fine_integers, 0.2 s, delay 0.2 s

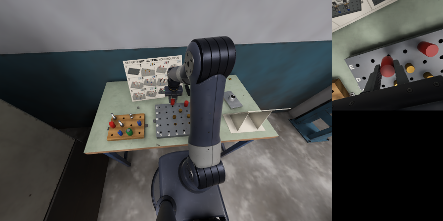R 508 59 98, 0 0 -100, -1 -100 0, 29. Base. Head -5 55. Camera 13 147 695, 57 -5 -82, -8 -100 0
50812,5901,9830,31391,-84,29,2913,0,0,0,-845,9597

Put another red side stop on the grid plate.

50894,5504,8908,31367,-84,54,53,4,-9,-6,-847,9596
